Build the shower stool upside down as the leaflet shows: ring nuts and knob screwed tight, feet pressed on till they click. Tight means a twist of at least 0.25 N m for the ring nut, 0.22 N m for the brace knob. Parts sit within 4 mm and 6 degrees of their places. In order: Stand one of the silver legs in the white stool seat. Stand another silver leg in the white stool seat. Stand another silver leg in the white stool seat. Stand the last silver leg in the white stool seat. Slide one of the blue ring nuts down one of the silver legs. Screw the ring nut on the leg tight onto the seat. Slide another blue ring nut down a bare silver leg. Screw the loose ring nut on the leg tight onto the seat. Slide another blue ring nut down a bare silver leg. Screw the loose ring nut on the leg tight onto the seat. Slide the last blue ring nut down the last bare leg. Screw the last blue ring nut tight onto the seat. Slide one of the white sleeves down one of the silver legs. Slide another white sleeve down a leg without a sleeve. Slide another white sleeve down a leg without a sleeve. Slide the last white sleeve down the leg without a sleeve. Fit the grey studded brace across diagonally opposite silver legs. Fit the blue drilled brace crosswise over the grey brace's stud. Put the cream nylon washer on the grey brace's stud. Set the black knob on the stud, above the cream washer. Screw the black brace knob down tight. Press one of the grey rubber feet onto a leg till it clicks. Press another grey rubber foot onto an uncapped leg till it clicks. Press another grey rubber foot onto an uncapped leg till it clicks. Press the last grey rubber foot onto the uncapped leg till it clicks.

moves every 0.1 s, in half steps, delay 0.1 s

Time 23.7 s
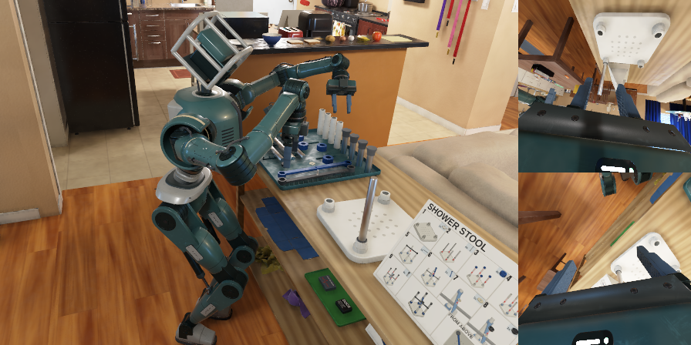C528 R532639533501600500525500597110e492618477 L587632627503571430600500504044e532622706

B482531553
B480533559
B480534560
B480534559
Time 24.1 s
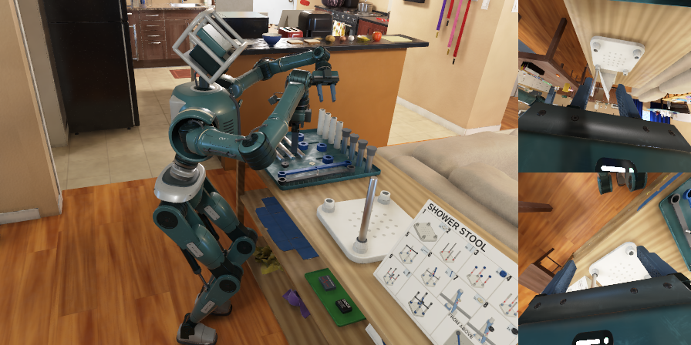C528 R537639560501600500509500600110e505618498 L577632662514571431598500520044e511622730

B482532556
B484528550
B487523541
B490517530
